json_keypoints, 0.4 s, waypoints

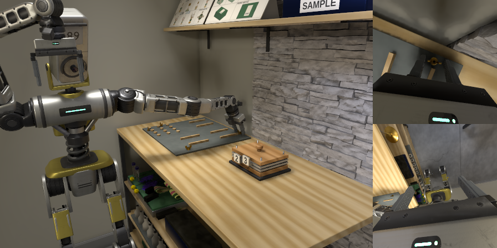R 337 -52 452, 0 0 -100, 0 -100 0, 110. L 27 864 27, -7 40 -91, 99 17 0, 46. Base. Camera 1311 -124 571, -85 43 -29, 46 89 -4
{"right": {"points": [337.1, -52.1, 571.6, 337.2, 13.0, 451.7, 337.1, -117.0, 451.6]}, "left": {"points": [34.5, 815.9, 136.9, 59.2, 869.9, 27.5, -5.8, 858.9, 27.3]}, "base": [0.0, 0.0, 0.000]}

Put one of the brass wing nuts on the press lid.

{"right": {"points": [337.1, -52.0, 571.6, 337.2, 13.1, 451.6, 337.1, -116.9, 451.6]}, "left": {"points": [34.7, 816.4, 137.1, 41.2, 866.9, 27.5, 11.9, 862.0, 27.5]}}
